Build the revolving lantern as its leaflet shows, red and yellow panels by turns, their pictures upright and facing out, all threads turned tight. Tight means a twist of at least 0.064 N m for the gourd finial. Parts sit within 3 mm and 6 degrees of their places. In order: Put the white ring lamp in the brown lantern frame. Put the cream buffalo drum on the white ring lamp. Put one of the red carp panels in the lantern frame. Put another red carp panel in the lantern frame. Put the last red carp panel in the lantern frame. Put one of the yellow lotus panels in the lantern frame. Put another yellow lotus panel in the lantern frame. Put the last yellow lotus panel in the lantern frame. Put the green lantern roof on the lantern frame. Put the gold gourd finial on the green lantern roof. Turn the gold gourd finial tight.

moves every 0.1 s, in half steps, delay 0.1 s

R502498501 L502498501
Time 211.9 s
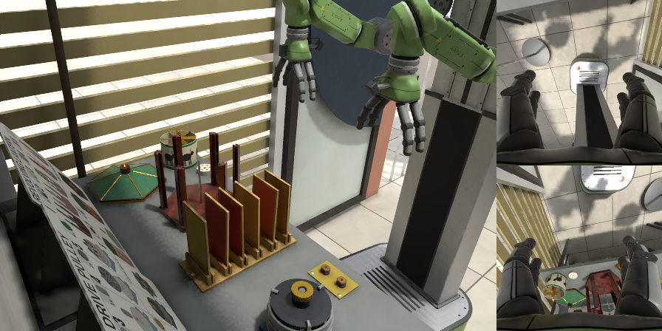C530 R535593526500600500545500411126t518426647i518574647m482574647r482426647e603558550 L582593448500600500454500589126t518574647i518426647m482426647r482574647e652557464

R502492501 L502494501
R502480501e500482500 L502480501e500482500
R502468501e500468500 L502466501e500468500
R502462501e500462500 L502462501e500462500
R504468502e500470500 L502470501e502470501
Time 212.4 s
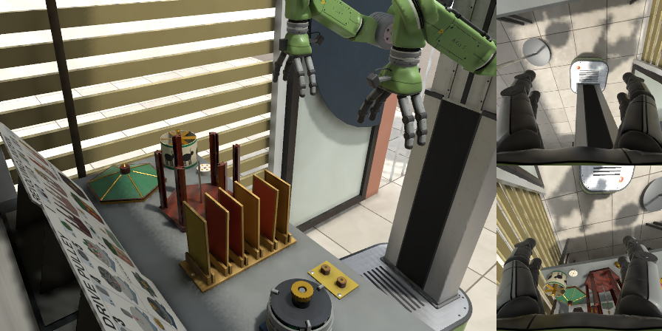C530 R535587526500600500545500411126t518426647i518574647m482574647r482426647e603552550 L582587448500600500455500589126t518574647i518426647m482426647r482574647e652551464

Re502486501 L503484499e502484501
R502496501
L502498501
hold
hold
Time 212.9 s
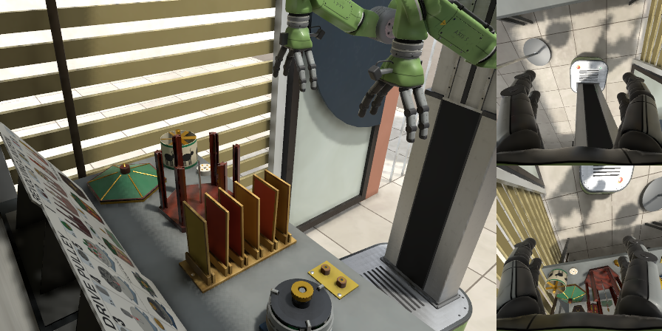C530 R535585526500600500545500411126t518426647i518574647m482574647r482426647e603550550 L582585448500600500455500589126t518574647i518426647m482426647r482574647e652549464

hold
B505505500
B515513500
B526523500
B534531500
B541538500
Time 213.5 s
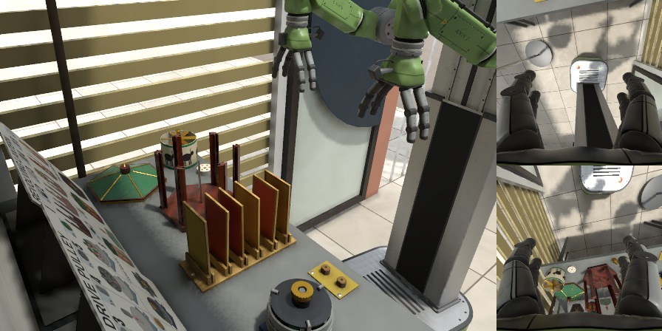C530 R533584519500600499545499411126t518426647i518574647m482574647r482426647e598550538 L579584440500600499455501589126t518574647i518426647m482426647r482574647e647549451

B544540500
B544540500
B540536500
B533530500
B524522500
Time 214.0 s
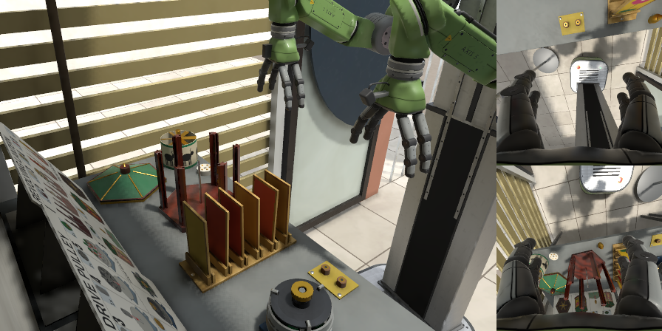C530 R520585485500600501545500411126t518426647i518574647m482574647r482426647e588550510 L566585407500600501455499589126t518574647i518426647m482426647r482574647e637549424

B513512500
hold
R505498509
hold
hold
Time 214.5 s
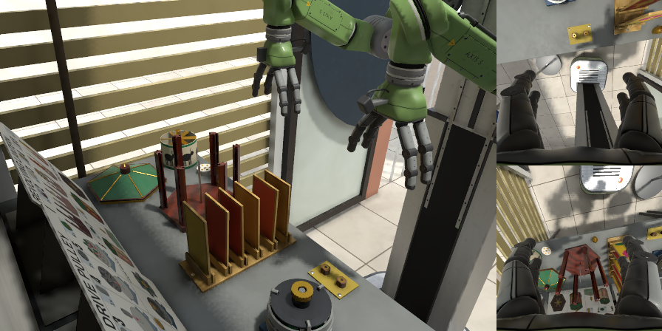C530 R519585483500600500545500411126t518426647i518574647m482574647r482426647e587550506 L566584404500600500455500589126t518574647i518426647m482426647r482574647e636549420

hold
hold
hold
hold
hold
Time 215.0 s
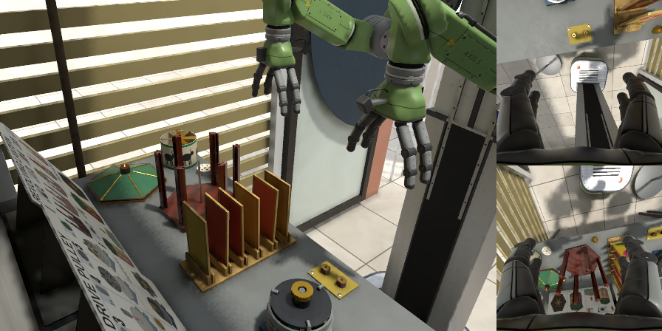C530 R518585482500600500545500411126t518426647i518574647m482574647r482426647e586550506 L565585403500600500455500589126t518574647i518426647m482426647r482574647e635549420

L505498504
R496500500500496500500t500505500i500495500m500495500r500505500 Lt500494500i500506500m500506500r500494500
R484500497500490500500t500511500i500489500m500489500r500511500 L500500500t500489500i500511500m500511500r500489500
R469502496500480500500t500511500i500489500m500489500r500511500 Lt500489500i500512500m500512500r500488500
R451504496500466500500t500509499i500489499m500489499r500511499 Lt500491500i500511500m500511500r500489500
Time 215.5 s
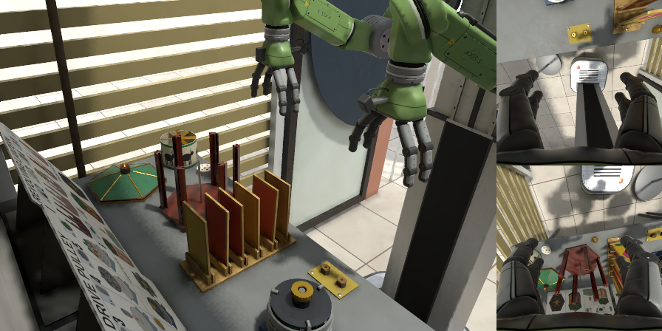C530 R516585482500600500550500413114t518435647i518565647m482565647r482435647e583549505 L565585404500600500455500589115t518565647i518435647m482435647r482565647e635549420

R433510505500452500500t500506500i500489500m500489500r500511500 Lt500494500i500511500m500511500r500489500
R422514518499440502500t500505500i500489500m500489500r500511500 Lt500495500i500511500m500511500r500489500
R423520529499432502500t500506500i500488500m500488500r500512500 Lt500495500i500511500m500511500r500489500
R431524537498428504500t500507500i500489500m500489500r500511500 Lt500493500i500511500m500511500r500489500
R437528543498428504500t500508500i500489500m500489500r500511500 Lt500492500i500511500m500511500r500489500
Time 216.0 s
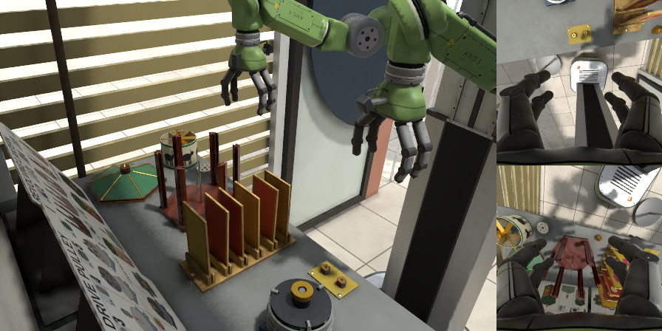C530 R496590486502600500590498456083t518447647i518546647m482546647r482454647e567548502 L565585404500600500455500589084t518554647i518453647m482453647r482547647e635549420

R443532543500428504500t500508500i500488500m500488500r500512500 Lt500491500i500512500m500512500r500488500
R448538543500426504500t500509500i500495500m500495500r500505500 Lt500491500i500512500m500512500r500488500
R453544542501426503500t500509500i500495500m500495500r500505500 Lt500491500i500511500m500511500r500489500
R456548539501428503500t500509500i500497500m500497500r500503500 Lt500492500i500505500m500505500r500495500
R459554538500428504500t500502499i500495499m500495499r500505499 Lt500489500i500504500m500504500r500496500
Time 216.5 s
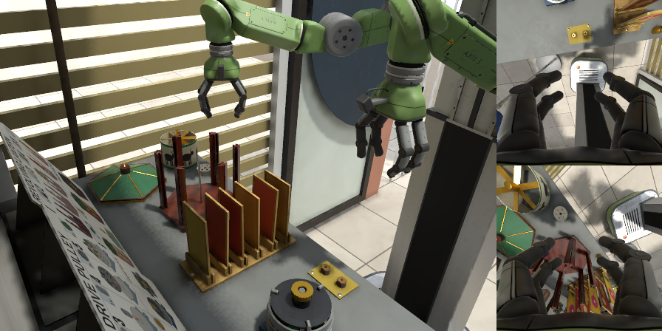C530 R481601497501600500598499522059t518461647i518536647m482536647r482464647e556548504 L565585404500600500455500589054t518539647i518469647m482469647r482531647e636549420

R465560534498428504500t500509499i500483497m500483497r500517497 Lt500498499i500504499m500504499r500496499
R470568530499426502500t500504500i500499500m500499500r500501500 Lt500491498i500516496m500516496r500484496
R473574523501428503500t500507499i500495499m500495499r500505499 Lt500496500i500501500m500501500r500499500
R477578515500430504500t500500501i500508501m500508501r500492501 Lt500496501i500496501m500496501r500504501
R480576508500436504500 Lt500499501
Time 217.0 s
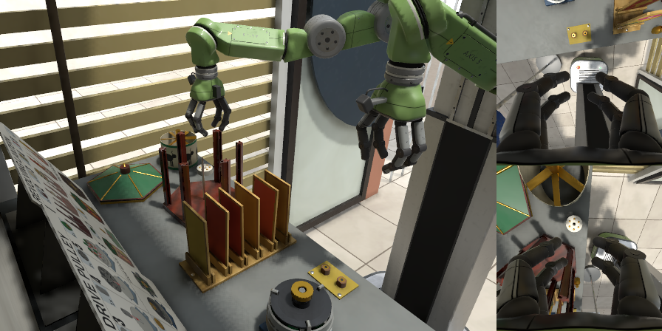C530 R472620504501600500563499578044t518468646i518528646m482529646r482471646e548551507 L565585404500600500455500589040t518530647i518474646m482474646r482526646e636549420

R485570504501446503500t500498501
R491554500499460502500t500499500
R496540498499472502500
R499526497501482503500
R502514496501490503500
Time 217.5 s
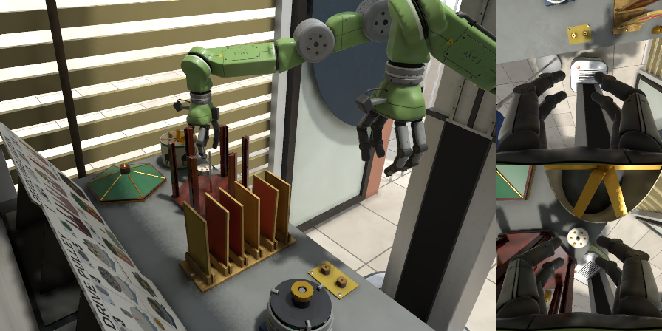C530 R469634504501600500533499594052t518466647i518534646m482534646r482466646e544553506 L565585404500600500455500589042t518529647i518471647m482471647r482529647e636549420

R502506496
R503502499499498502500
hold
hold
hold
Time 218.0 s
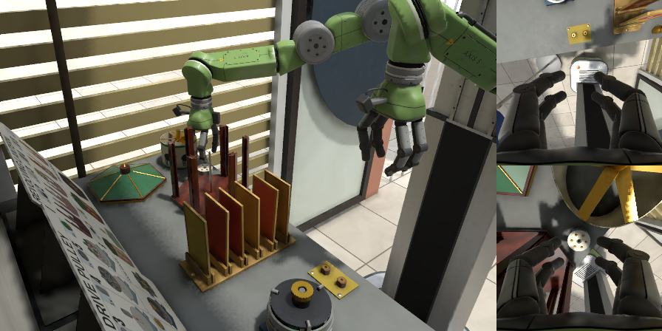C530 R469635504500600500531500595052t518466647i518534646m482534646r482466646e544554506 L565585404500600500455500589042t518529647i518471647m482471647r482529647e636549420

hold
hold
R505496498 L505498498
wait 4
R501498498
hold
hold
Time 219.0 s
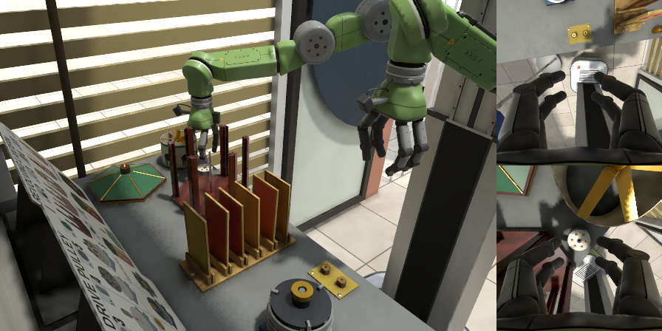C530 R469635504500600500531500595051t518466647i518534646m482534646r482466646e544554506 L565585404500600500455500589042t518529647i518471647m482471647r482529647e636549420

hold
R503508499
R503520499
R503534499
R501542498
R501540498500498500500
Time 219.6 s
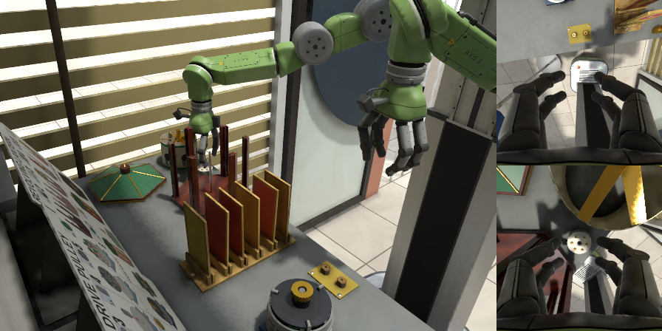C530 R469641504500600500531500595052t518466647i518534646m482534646r482466646e542555506 L565585404500600500455500589042t518529647i518471647m482471647r482529647e636549420

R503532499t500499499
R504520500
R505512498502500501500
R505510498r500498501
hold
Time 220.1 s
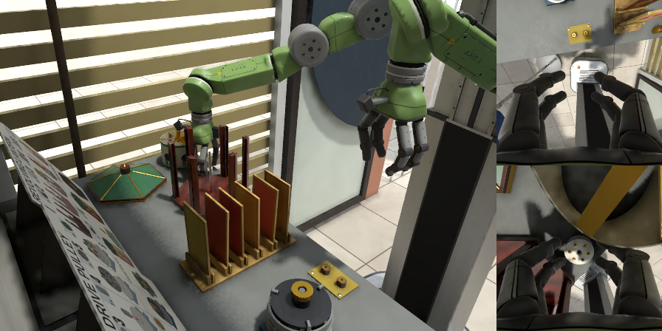C530 R469647504500600500530500595052t518466646i518534646m482534646r482469646e540556506 L565585404500600500455500589042t518529647i518471647m482471647r482529647e636549420

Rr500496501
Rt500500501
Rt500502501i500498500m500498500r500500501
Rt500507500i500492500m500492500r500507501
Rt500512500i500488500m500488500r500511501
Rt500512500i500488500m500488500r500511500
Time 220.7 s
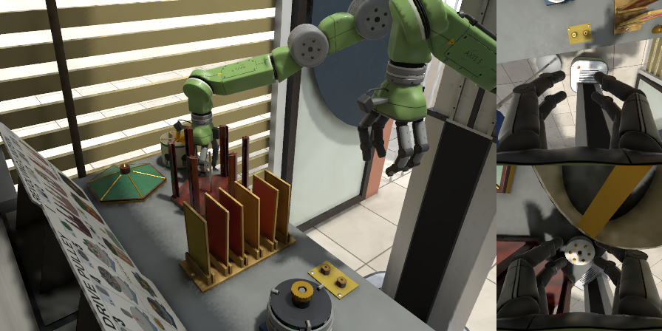C530 R469648504500600500530500595035t518475647i518525646m482526646r482476647e540556506 L565585404500600500455500589042t518529647i518471647m482471647r482529647e636549420

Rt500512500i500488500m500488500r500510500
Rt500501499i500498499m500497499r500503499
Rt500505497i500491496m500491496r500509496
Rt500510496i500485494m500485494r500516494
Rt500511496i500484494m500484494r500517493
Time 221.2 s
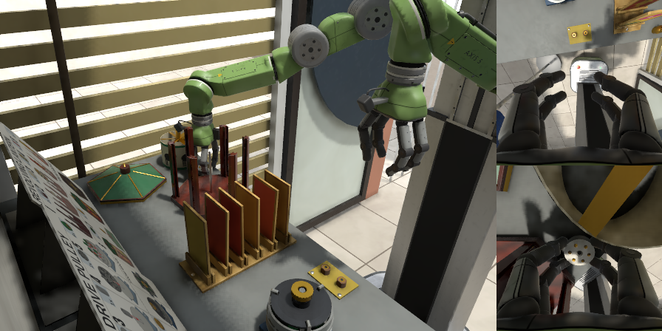C530 R469648504500600500530500595030t519477646i518523646m482523646r482478646e541556506 L565585404500600500455500589042t518529647i518471647m482471647r482529647e636549420

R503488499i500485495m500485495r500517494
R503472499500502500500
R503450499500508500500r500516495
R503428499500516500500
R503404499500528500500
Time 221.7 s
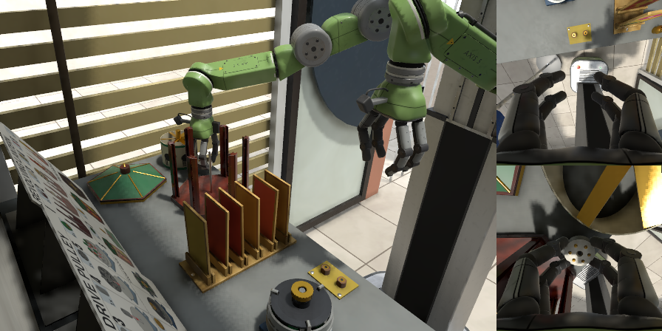C530 R469636504500600500538500592029t519477646i518523646m482523646r482479646e544555506 L565585404500600500455500589042t518529647i518471647m482471647r482529647e636549420

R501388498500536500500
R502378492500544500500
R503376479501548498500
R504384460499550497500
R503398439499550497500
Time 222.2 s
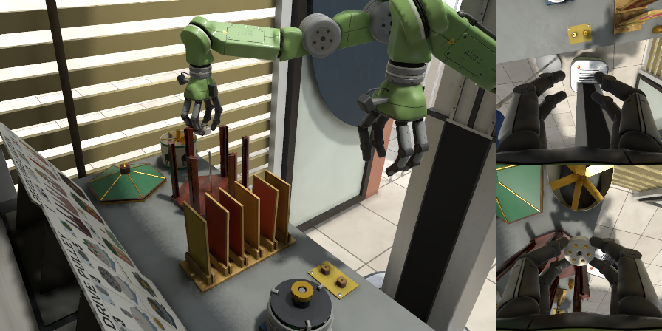C530 R469607499499600500569501572029t519477646i518523646m482523646r482479646e547547505 L565585404500600500455500589042t518529647i518471647m482471647r482529647e636549420

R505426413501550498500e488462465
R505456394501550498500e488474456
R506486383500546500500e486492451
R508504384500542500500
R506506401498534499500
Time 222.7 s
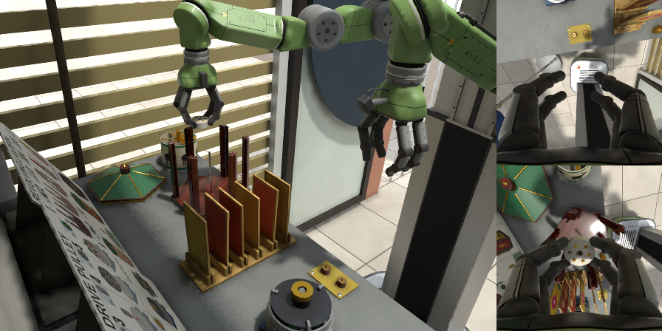C530 R471598469500600501595500533029t519477646i518523646m482523646r482479646e545543493 L565585404500600500455500589042t518529647i518471647m482471647r482529647e636549420

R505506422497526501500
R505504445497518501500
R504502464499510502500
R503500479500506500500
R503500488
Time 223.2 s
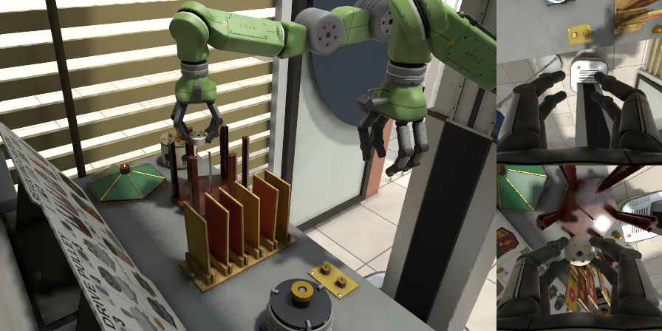C530 R472599457500600501598500520029t519477646i518523646m482523646r482479646e543543487 L565585404500600500455500589042t518529647i518471647m482471647r482529647e636549420

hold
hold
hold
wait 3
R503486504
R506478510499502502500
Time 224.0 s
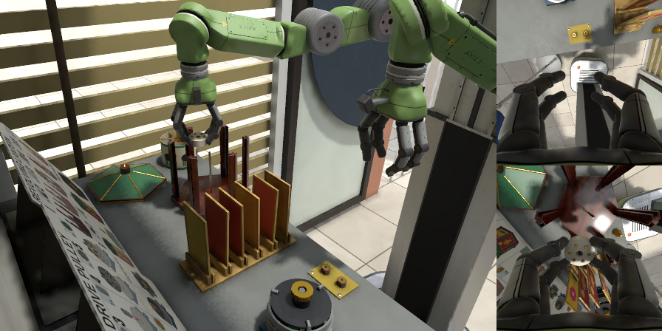C530 R472599457500600501598500521029t519477646i518523646m482523646r482479646e543543487 L565585404500600500455500589042t518529647i518471647m482471647r482529647e636549420

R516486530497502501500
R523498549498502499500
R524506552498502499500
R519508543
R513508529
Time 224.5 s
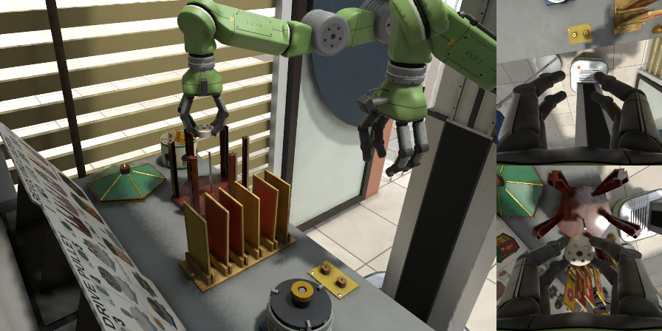C530 R476598468499600499598501519029t519477646i518523646m482523646r482479646e549546493 L565585404500600500455500589042t518529647i518471647m482471647r482529647e636549420

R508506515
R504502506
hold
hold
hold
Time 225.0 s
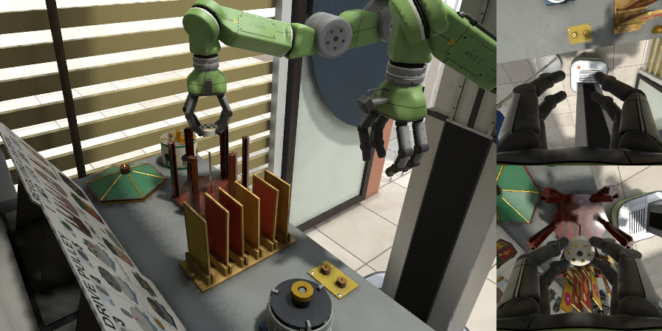C530 R477599470500600499598501519029t519477646i518523646m482523646r482479646e550547494 L565585404500600500455500589042t518529647i518471647m482471647r482529647e636549420

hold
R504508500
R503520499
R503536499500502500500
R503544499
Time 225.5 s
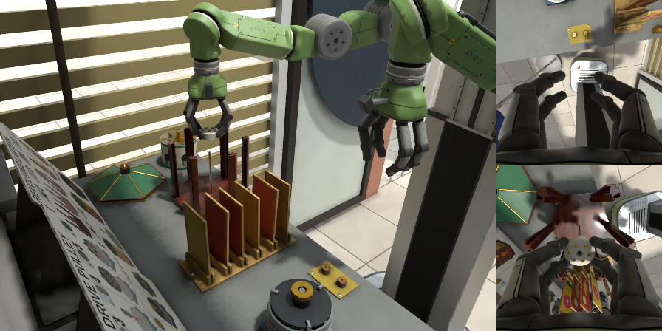C530 R477605469500600499598500518029t519477646i518523646m482523646r482479646e550549494 L565585404500600500455500589042t518529647i518471647m482471647r482529647e636549420

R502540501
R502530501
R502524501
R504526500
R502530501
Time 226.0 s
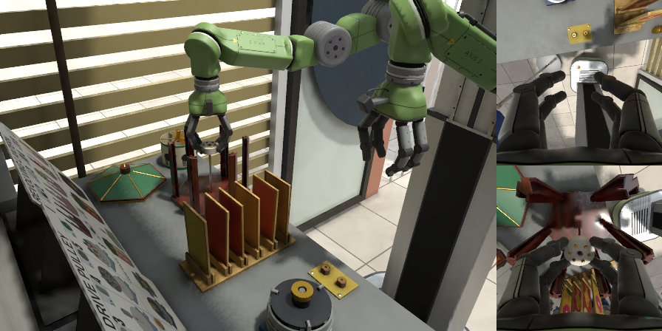C530 R477613469500600499598500518029t519477646i518523646m482523646r482479646e550553494 L565585404500600500455500589042t518529647i518471647m482471647r482529647e636549420

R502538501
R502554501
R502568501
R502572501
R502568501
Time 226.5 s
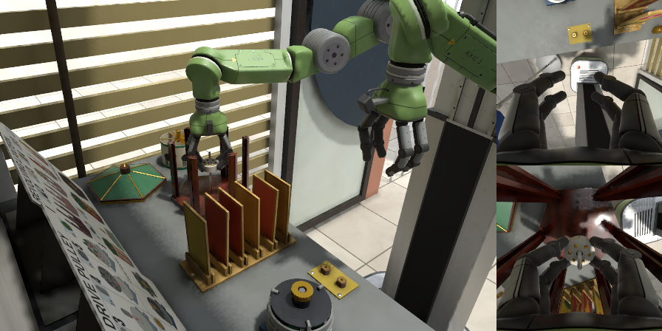C530 R477628469500600499598500518029t519477646i518523646m482523646r482479646e550557494 L565585404500600500455500589042t518529647i518471647m482471647r482529647e636549420

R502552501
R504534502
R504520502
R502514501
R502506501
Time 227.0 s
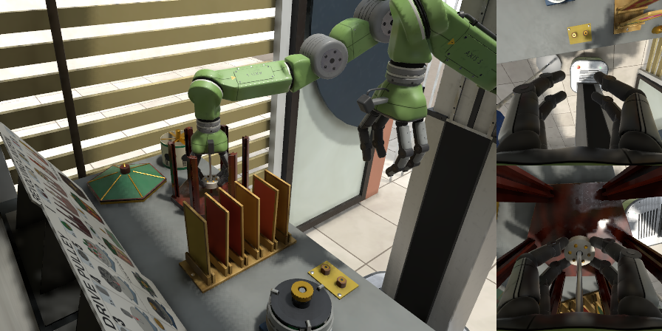C530 R477638469500600499598500518029t519477646i518523646m482523646r482479646e549560494 L565585404500600500455500589042t518529647i518471647m482471647r482529647e636549420

hold
Rt499510497i501485495m501485495r501516494
Ri501485495m501485495r501516494
Rt499508498i501489497m501488497r501512496 Lt500497500i500503500m500503500r500497500
Rt500503499i500496499m500496499r500504499 Lt500491500i500508500m500508500r500492500
Rt501500500i500501500m500501500r500499500 Lt500487500i500512500m500512500r500488500
Rt501499500i500501500m500501500r500499500 Lt500497499i500504499m500504499r500496499
